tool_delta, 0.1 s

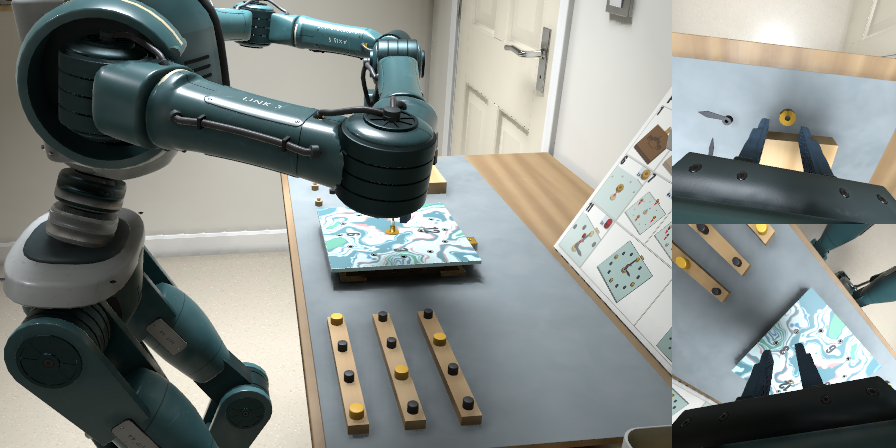R 80 382 892, 0 100 1, -90 0 44, 31. L 112 442 1358, -1 100 1, 100 1 -1, 40. Base. Camera 498, 0 41 91, 100 0 0

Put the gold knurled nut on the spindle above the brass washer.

R536487498500500448500 L507500517500500487500 B500500500
